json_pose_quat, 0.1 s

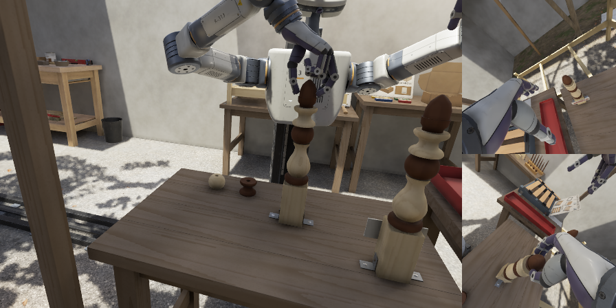R 544 -79 1054, 0 -1 -100, 18 98 -1, 35, tips 15 22 124, 24 72 125, 6 73 125, -10 40 65, -21 39 59. L 588 194 1197, 0 0 -100, -100 0 0, 96, tips 15 12 123, 21 -106 124, 4 -106 125, -13 -107 122, -28 -104 102. Base. Camera 1185 -204 1131, -93 -6 -35, -8 100 4
{"right": {"position": [0.544, -0.079, 1.054], "rotation": [0.002, -0.092, -0.996, 0.003], "gripper": 0.035, "thumb": [0.015, 0.022, 0.124], "index": [0.024, 0.072, 0.125], "middle": [0.006, 0.073, 0.125], "ring": [-0.010, 0.040, 0.065], "little": [-0.021, 0.039, 0.059]}, "left": {"position": [0.588, 0.194, 1.197], "rotation": [0.000, -0.707, 0.707, 0.000], "gripper": 0.096, "thumb": [0.015, 0.012, 0.123], "index": [0.021, -0.106, 0.124], "middle": [0.004, -0.106, 0.125], "ring": [-0.013, -0.107, 0.122], "little": [-0.028, -0.104, 0.102]}, "base": [0.000, 0.000, 0.000]}

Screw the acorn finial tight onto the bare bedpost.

{"right": {"position": [0.544, -0.078, 1.054], "rotation": [0.002, 0.183, -0.983, -0.001], "gripper": 0.028, "thumb": [0.015, 0.025, 0.124], "index": [0.024, 0.069, 0.126], "middle": [0.006, 0.068, 0.125], "ring": [-0.010, 0.040, 0.066]}, "left": {"position": [0.588, 0.195, 1.196]}}
